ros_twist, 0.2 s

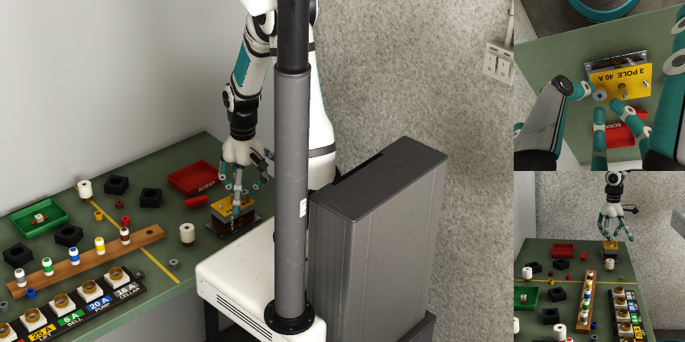R 412 -156 99, 0 0 -100, 95 32 0, 30, tips 0 -23 147, 113 -37 129, 13 18 146, -13 18 147, -113 -36 129. Base. Camera -748 928 1250, 59 -57 -57, -70 -71 -1

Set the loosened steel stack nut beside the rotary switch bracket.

twist: {linear: {x: 0.000, y: -0.001, z: -0.022}, angular: {x: 0.01, y: -0.01, z: -1.02}}
gripper: {position: 0.030}
thumb: {thumb_x: 0.000, thumb_y: 0.000, thumb_z: 0.000}
index: {index_x: 0.000, index_y: 0.000, index_z: 0.000}
middle: {middle_x: 0.000, middle_y: 0.000, middle_z: 0.000}
ring: {ring_x: 0.000, ring_y: 0.000, ring_z: 0.000}
little: {little_x: 0.000, little_y: 0.000, little_z: 0.000}
cmd_vel: {linear: {x: 0.000, y: 0.000}, angular: {z: 0.00}}
